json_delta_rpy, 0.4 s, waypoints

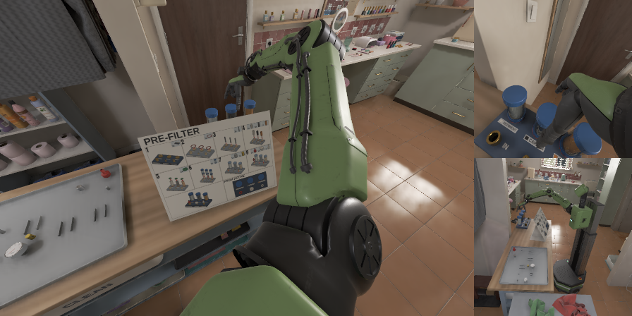R 578 -563 180, 9 28 -95, 95 -31 0, 71, tips 15 -12 123, 15 105 124, 6 43 76, -10 40 66. Base. Head -49 48. Camera 102 -59 563, 44 -50 -75, -75 -66 0

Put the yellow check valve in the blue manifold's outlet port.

{"arm": {"position": {"x": 6.9, "y": 12.3, "z": 0.6}, "rotation": {"roll": -1.7, "pitch": 0.5, "yaw": 2.5}, "grip": 0.61, "thumb": {"thumb_x": 0.0, "thumb_y": 13.0, "thumb_z": 2.0}, "index": {"index_x": 0.0, "index_y": -14.0, "index_z": 2.0}, "middle": {"middle_x": 0.0, "middle_y": -0.2, "middle_z": -1.7}, "ring": {"ring_x": -0.3, "ring_y": 0.2, "ring_z": -0.4}}, "head": {"pan": 0.1, "tilt": 0.0}}
